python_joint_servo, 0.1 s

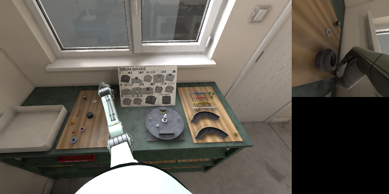R joints -8 35 64 -6 -42 -49, 881 77 51, 53 -47 -71, 70 71 5, 26, tips 19 25 148, 20 87 150, 8 52 90, -14 48 80. Torso joints 599. Base. Head -14 48. Camera 106 -19 778, 65 -17 -74, -25 -97 0
arm.servo_j([-0.145, 0.619, 1.111, -0.109, -0.728, -0.861])
arm.gripper.move(0.026)
arm.move_thumb(0.019, 0.025, 0.148)
arm.move_index(0.020, 0.087, 0.150)
arm.move_middle(0.008, 0.052, 0.090)
arm.move_ring(-0.014, 0.048, 0.080)
torso.move(0.599)
base.move(0.000, 0.000, 0.000)
head.move(-0.248, 0.834)

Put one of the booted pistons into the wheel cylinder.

arm.servo_j([-0.135, 0.631, 1.058, -0.100, -0.685, -0.870])
arm.gripper.move(0.021)
arm.move_thumb(0.019, 0.027, 0.148)
arm.move_index(0.020, 0.083, 0.150)
arm.move_middle(0.008, 0.052, 0.089)
arm.move_ring(-0.014, 0.048, 0.079)
